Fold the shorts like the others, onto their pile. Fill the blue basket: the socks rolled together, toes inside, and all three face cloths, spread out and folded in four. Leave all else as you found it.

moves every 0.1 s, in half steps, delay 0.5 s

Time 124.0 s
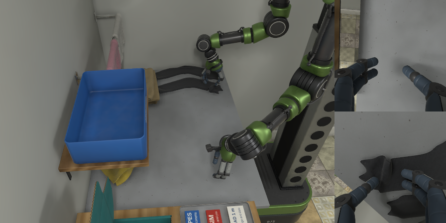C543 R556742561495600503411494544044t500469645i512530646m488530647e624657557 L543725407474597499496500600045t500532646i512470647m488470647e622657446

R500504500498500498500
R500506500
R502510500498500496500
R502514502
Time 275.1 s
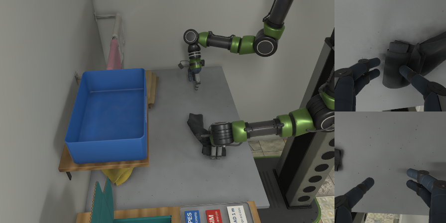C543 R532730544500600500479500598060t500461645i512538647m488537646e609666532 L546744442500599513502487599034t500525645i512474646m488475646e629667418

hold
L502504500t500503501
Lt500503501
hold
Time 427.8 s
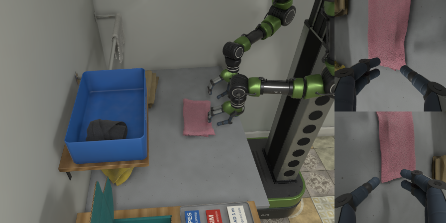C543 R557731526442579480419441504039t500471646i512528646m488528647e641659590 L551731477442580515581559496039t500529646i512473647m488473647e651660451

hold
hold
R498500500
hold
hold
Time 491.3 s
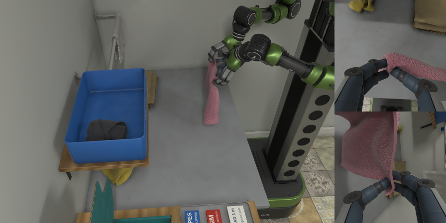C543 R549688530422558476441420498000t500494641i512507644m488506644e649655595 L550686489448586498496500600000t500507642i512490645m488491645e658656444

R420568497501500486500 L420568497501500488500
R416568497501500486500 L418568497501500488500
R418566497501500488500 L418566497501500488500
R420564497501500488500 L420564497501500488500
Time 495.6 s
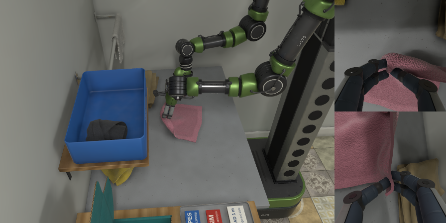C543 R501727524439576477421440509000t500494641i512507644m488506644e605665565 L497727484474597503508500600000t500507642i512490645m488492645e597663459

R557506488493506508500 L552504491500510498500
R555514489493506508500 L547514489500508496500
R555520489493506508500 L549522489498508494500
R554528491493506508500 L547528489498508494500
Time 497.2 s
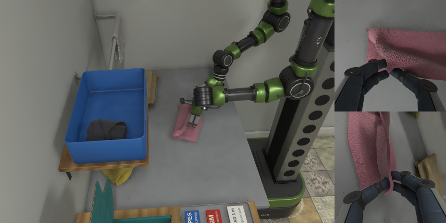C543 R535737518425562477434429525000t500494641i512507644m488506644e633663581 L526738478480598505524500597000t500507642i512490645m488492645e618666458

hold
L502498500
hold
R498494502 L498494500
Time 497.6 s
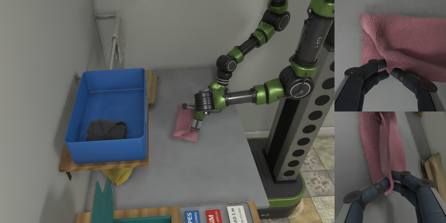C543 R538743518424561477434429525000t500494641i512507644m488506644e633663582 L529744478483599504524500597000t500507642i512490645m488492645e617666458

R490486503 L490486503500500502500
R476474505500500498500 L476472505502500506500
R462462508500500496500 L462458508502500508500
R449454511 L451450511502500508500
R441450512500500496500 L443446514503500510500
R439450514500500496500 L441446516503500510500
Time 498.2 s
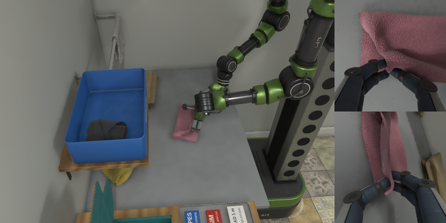C543 R538743518425561477434429525000t500494641i512507644m488506644e633663582 L529744478483599504524500597000t500507642i512490645m488492645e617666458

R439452514500500496500 L439450516503500514500
R437454516502502496500 L437452516503500516500
R435456516502502496500 L435456516503500516500
R431460518 L433460516505500516500
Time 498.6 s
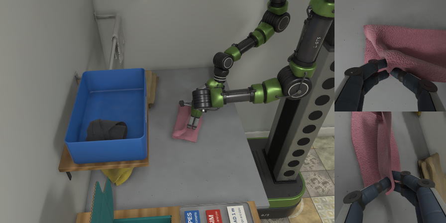C543 R532737519426563477433430525000t500494641i512507644m488506644e631664578 L522737479480598505524500597000t500507642i512490645m488492645e613666458

R429468518500500496500 L431470518505500516500
R429482518500500496500 L429482518505500516500
R425498519500500494500 L427500519503500514500
R423516521502500492500 L423516519503500510500t500484492
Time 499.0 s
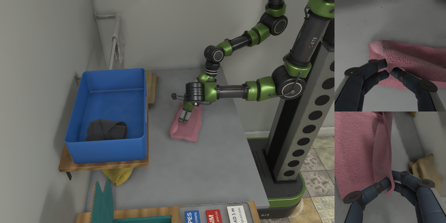C543 R521730521427565477431432525000t500494641i512507644m488506644e626665574 L512729482473596507524500597000t500507642i512490645m488492645e608665458

R417532521502500492500 L419532521500500508500
R419542521501500490500 L419544521500500506500
R423548519501500490500 L423550521500500506500i500515493
R435544516501500490500 L435546518502500506500m500514494
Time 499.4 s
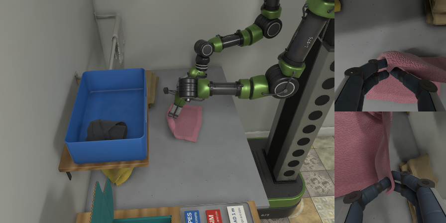C543 R510725524429566477430433525000t500494641i512507644m488506644e617666569 L500725485465593509524499597000t500507642i512490645m488492645e601664459

R451536513499500490500 L451536513502500508500
R472524508 L472522508
R496510502500502498500 L496508500500500500500
R522498495500500504500 L522498495498500496500
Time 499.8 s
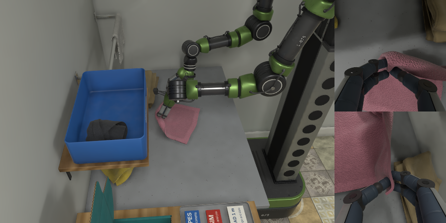C543 R497731527432570477427437524000t500494641i512507644m488506644e602665565 L487731488461592510524500597000t500506642i512490645m488492645e587660460

R544492491500500506500 L543492489498500492500
R559490486500500506500 L559490486498500492500
R569488484500500506500 L569488484498500492500
R573490481500500506500 L575490481497500490500
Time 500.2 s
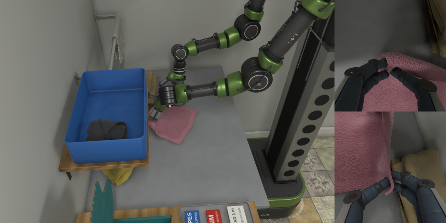C543 R489737529436573477423440525000t500494641i512507644m488506644e593663564 L479737490458590511524499597000t500506642i512490645m488492645e580657461

R575492481498500506500 L575490481497500490500
R571496484498500508500 L571494482497500490500
R569500484498500508500 L569500484497500490500
R565506486498500508500 L565506484497502488500
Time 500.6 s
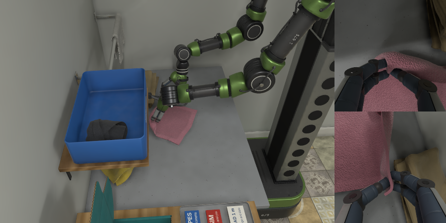C543 R495736528434571477425438525000t500494641i512507644m488506644e602665565 L485736489462592510524500597000t500506642i512490645m488492645e587660460

R563512486498500508500 L563512486497502488500
R563516486498500508500 L561516486497500488500
R561518486500500508500 L559518486497500488500
R557520486500500508500 L555518487497500488500
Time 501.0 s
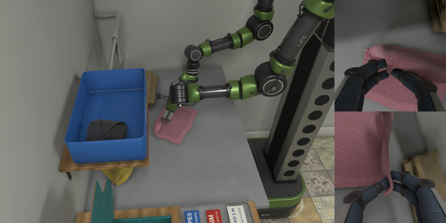C543 R506735525431569477427436525000t500494641i512507644m488506644e614666568 L497734485467594508524500597000t500506642i512490645m488492645e597663459

R553520489500498508500 L553518487497500488500
R549520489498498506500 L549518489497500488500
R549520489498498506500 L547518489497500490500
R545518489 L545518489497500490500
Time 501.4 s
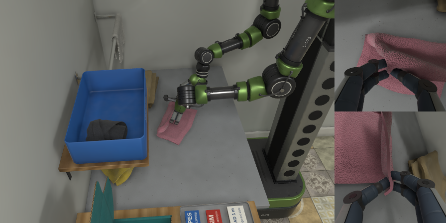C543 R517737523428566477430433525000t500494641i512507644m488506644e622665572 L507737483473596507524500597000t500506642i512490645m488492645e603665459

R543516489500500504500 L541518489498500492500
R540514492 L542516491
R538516492 L538514492
R534512492 L534512492
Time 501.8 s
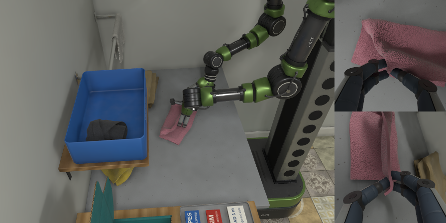C543 R525740521426563477433430525000t500494641i512507644m488506644e628664575 L516740481479598506524500597000t500506642i512490645m488492645e608665458

R528510494 L530510494
R522508497 L522506495
hold
hold
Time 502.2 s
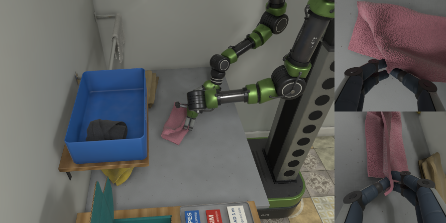C543 R532743519425561477434429525000t500494641i512507644m488506644e631664579 L522743479483598504524500597000t500506642i512490645m488492645e612665458

hold
L502500500
hold
hold
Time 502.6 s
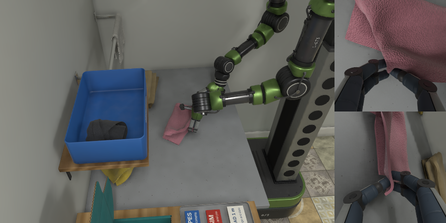C543 R536745518425561477434429525000t500494641i512507644m488506644e631663580 L527744478483598504524500597000t500506642i512490645m488492645e615666458

hold
R496490492498502500500 L496486492500502502500
R489480487496504498500 L489472485500506504500
R478464475494506496500 L478450471502508506500
R470454470492508496500 L470434464502510508500
R462448470492508496500 L462426464502512508500
R458448475492508495500 L458426469502512508500
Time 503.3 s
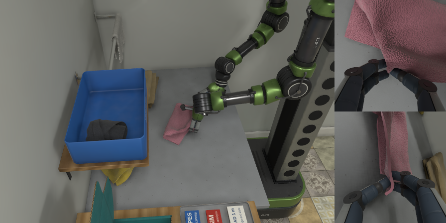C543 R536745518425561477434429525000t500494641i512507644m488506644e631663580 L527745478483598504524500597000t500506642i512490645m488492645e615666458

R455450487492508495500 L455432483502512508500
R454456499492508496500 L452442497503512510500
R451458513492508496500 L447448513503512510500
R449462523492508496500 L443452524505512510500
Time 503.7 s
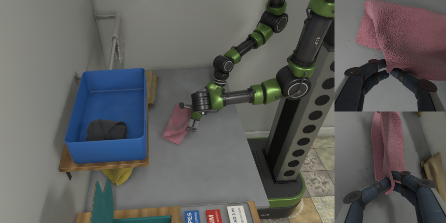C543 R532740514425562477434431529000t500494641i512507644m488506644e629664579 L523737474480598506528500596000t500506642i512490645m488492645e613666458

R446462527492508496500 L442456530505512510500
R448466529492508498500 L442462534505510510500
R452474529494508498500i500489495 L446470533503510510500
R459482525494506498500 L450480531502508508500
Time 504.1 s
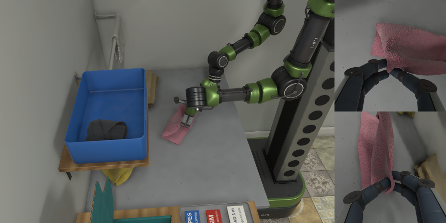C543 R525732512426563478434434535000t500494641i512507644m488506644e625665575 L515726471476597509535500594000t500507642i512490645m488492645e608665457

R465494520496504498500 L458496527
R473508516498502496500 L459512523
R475522514500502496500 L463536518
R477532511 L465552516
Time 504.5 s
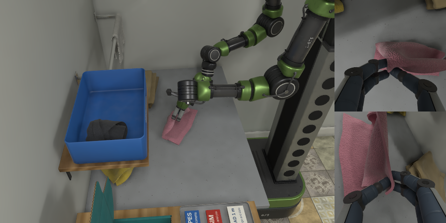C543 R516726516426563478434437541000t500494641i512507644m488506644e623665572 L506720476472595513540499591000t500507642i512490645m488492645e600664457

R481540511502500496500 L469562516
R485540509 L473564514
R490536507 L481554511
R494528504500500498500 L487542509
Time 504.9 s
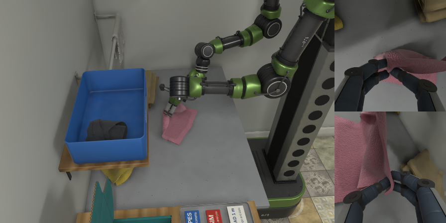C543 R510726520426564478434439544000t500494641i512507644m488506644e619666570 L498720480470594515543500590000t500507642i512490645m488492645e593662458

R496516502 L494524504
hold
hold
hold
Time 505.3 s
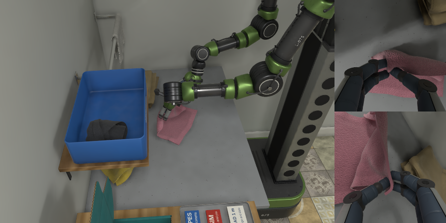C543 R507732521428566478433440544000t500494641i512507644m488506644e615666569 L493729483470594515543500590000t500507642i512490645m488492645e586660458

hold
hold
L500498502
hold
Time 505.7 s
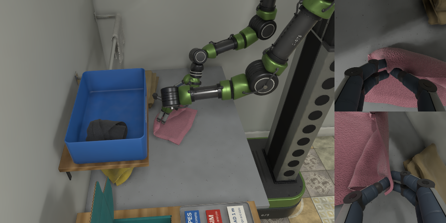C543 R506735521428566478432441544000t500494641i512507644m488506644e614666568 L491734483470594515543500590000t500507642i512490645m488492645e585659458

L500498502
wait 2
R492498504500500498500 L496500502502500504500
R481498511 L492500504504500508500
R463500518500500496500 L485504509507500514500
R449500525500500494500 L477504513507500516500
R440502530500500494500 L473506516509500519500
R438500530500500492500 L471506514509500519500
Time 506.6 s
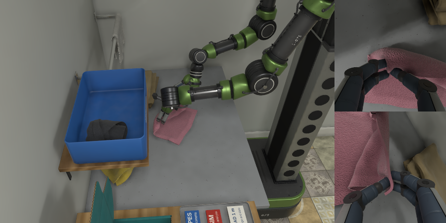C543 R506735522428566478432441544000t500494641i512507644m488506644e613666568 L491734484469594515543500590000t500507642i512490645m488492645e584659458

R447502525502500492500 L477508511509500519500
R461502520 L482506507507500518500
R483502509 L492506504505500510500
R502502500500500502500 L502504500500500500500
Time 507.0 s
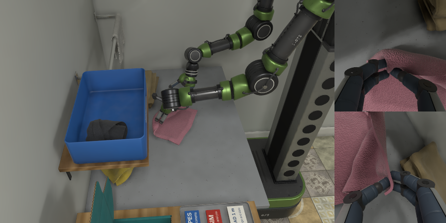C543 R499735525430568478431443544000t500494641i512507644m488506644e606665566 L487735486462591518543500590000t500507642i512490645m488492645e584659458

R521504491500502504500 L510502497498500494500
R535506486500502506500 L518502495495500490500
R547508481500500506500 L521504491493500488500
R553506477498500508500 L525504488493500488500
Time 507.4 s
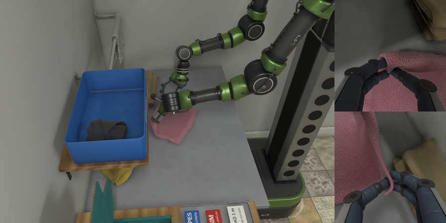C543 R491736529433571478428445543000t500494641i512507644m488506644e598664565 L484736487454586522543500590000t500507642i512490645m488492645e584659458

R555508475 L527504488495500488500
R555508475498500506500 L529504486495500488500
R551508477498500508500 L531506486493500488500
R551510477498498508500 L533506484493502486500
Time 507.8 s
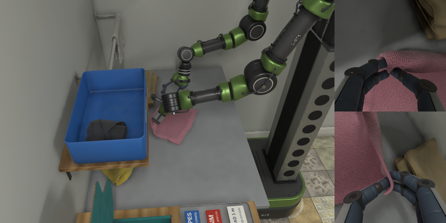C543 R495737527431569479430443544000t500494641i512507644m488506644e603665566 L486737486457588521543500590000t500507642i512490645m488492645e584659458

R549508479499500510500 L537508484493500486500
R549508479 L541508481493500484500
R551510479500500508500 L545510481493500484500
R549510477500500508500 L547508479493500484500
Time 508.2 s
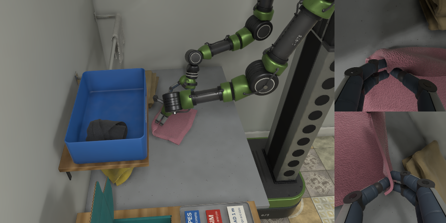C543 R504738523429567479432441544000t500494641i512507644m488506644e611666567 L490738484463591518543500590000t500507642i512490645m488492645e585660458

R553512475500498508500 L547510477493500486500
R555514475498500508500 L549514477493500486500
R557514474498500508500 L551516477493500488500
R555514477498500506500 L547514479493500488500
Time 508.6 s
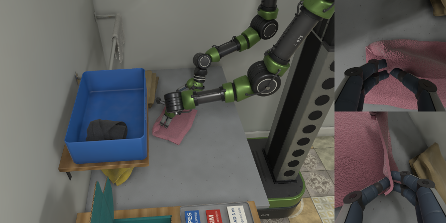C543 R511740519426563479435438544000t500494641i512507644m488506644e617666570 L496739481471595514543499590000t500507642i512490645m488492645e587660458

R549514479 L545514481495500490500
R541512481 L539512484496500492500
R533510486 L529510486498500494500
R523508491 L523508489498500494500
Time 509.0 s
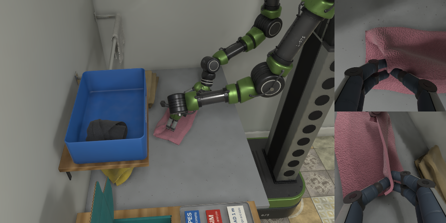C543 R520742515423560478438435544000t500494641i512507644m488506644e622665573 L504742477478597511543500590000t500507642i512490645m488492645e591662457

R516504495
hold
hold
hold
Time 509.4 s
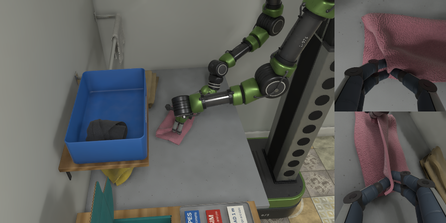C543 R527744512422559478439435544000t500494641i512507644m488506644e625665576 L510744475483598508543500590000t500507642i512490645m488492645e595663457

R502500500 L504500500
R502500500502500500500 L504502500498502498500
R504502500502502500500 L506506500498502496500
R506504500 L508508498498500494500
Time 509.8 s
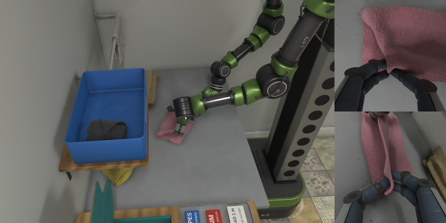C543 R528745511422559478439435544000t500494641i512507644m488506644e625665576 L512745474485599508543500590000t500507642i512490645m488492645e595663457

R506506500502502500500 L510512497498500492500
R506504500502502498500 L510512495496500492500
R506502498502502498500 L508510498
R506502498502502498500 L506506498498500496500
L504504500
hold
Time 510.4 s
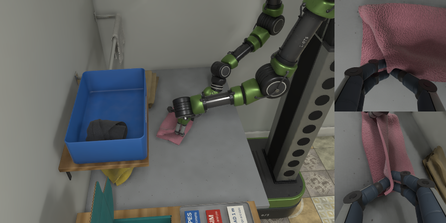C543 R529745511422559479439434544000t500494641i512507644m488506644e625665576 L513746473487599507543500590000t500507642i512490645m488492645e594663457

hold
hold
L502500498
L500500494t500490496i500510496m500509496
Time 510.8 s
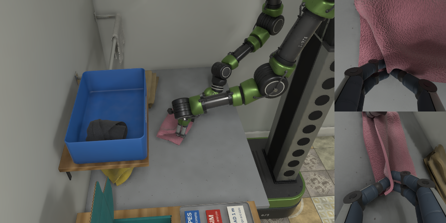C543 R529746511422560481439435544000t500494641i512507644m488506644e625665576 L514747473490599505543500590000t500506642i512490645m488492645e593662457

L498500492t500501500i500502499m500500499
L498500492t500510503i500494501m500492501
L498500492t500513503i500492501m500490501
L498498492t500513504i500492501m500490502
L498498492t500511502i500492501m500488502
L498498492t500509501m500488501
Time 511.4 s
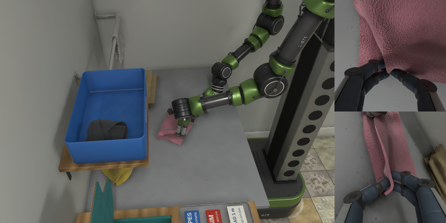C543 R530746511422560481439435544000t500494641i512507644m488506644e625665576 L514748472490599505543500590000t500507642i512490645m488492645e592662457

L498500492t500510500i500495500m500487501
L498500492t500509500i500496500m500489501
L498500492t500509500i500495500m500489501
L498500492t500509500i500494500m500489500
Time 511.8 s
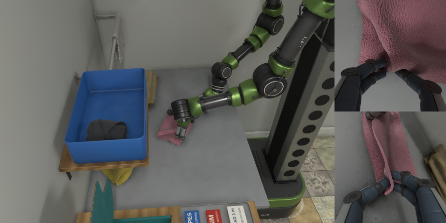C543 R530746511422560481439435544000t500494641i512507644m488506644e625665576 L513748471490599505543499590018t500519645i512483646m488484646e592662457

L498500492i500495500m500490500
L498500492t500507500i500494500m500489500
L498500492i500495500
L498500492t500506499i500494500m500490500
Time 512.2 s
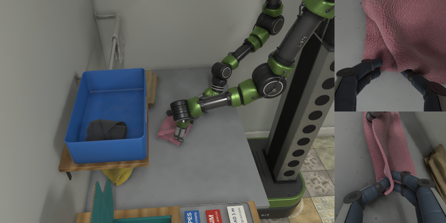C543 R530746511422560481439435544000t500494641i512507644m488506644e625665576 L513748470490599505543500590037t500529646i512477647m488473646e591662456

L498500492t500504499
L498500492t500505499i500493500m500490500
L498500492t500503500i500494500
L498500492i500499500m500496501
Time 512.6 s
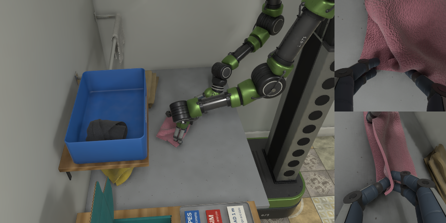C543 R530746511422560481439435544000t500494641i512507644m488506644e625665576 L512748469490599505543500590052t500537646i512471647m488465646e590661456

Lt500494500i500506499m500505500
Lt500487500i500512499m500511500
Lt500481498i500515498m500516499
Lt500484498i500512498m500514499
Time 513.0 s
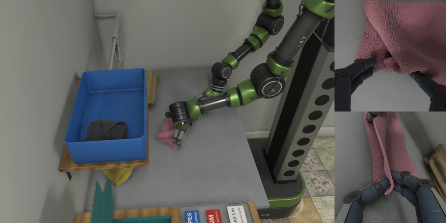C543 R530746511422560481439435544000t500494641i512507644m488506644e625665576 L511748467490599505543500590063t500542645i512465647m488459646e589661456

Lt500491498i500509499m500510499
Lt500496500m500506500
L502498500t500500501i500503501
Lt500501501i500501501m500501501
